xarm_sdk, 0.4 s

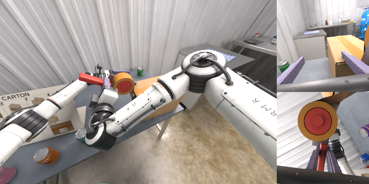R 485 157 1085, 97 24 -10, -22 56 -80, 22. L 659 50 985, 34 -91 -22, -93 -36 4, 128. Base. Head 0 46. Camera 149 1 1365, 70 0 -71, 0 -100 0
right.set_servo_cartesian([485.4, 156.9, 1084.8, -97.4, 36.1, -80.6])
right.set_gripper_position(145)
left.set_servo_cartesian([658.6, 49.7, 985.1, 169.8, -77.0, -59.2])
left.set_gripper_position(849)
base.move(0.0, 0.0, 0.0)
head.move(-0.1, 45.7)

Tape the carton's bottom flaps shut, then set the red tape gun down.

right.set_servo_cartesian([491.3, 148.1, 1059.6, -96.9, 35.2, -80.7])
right.set_gripper_position(0)
left.set_servo_cartesian([658.3, 50.7, 971.4, 179.1, -75.0, -68.3])
left.set_gripper_position(848)
base.move(0.0, -0.1, 0.0)
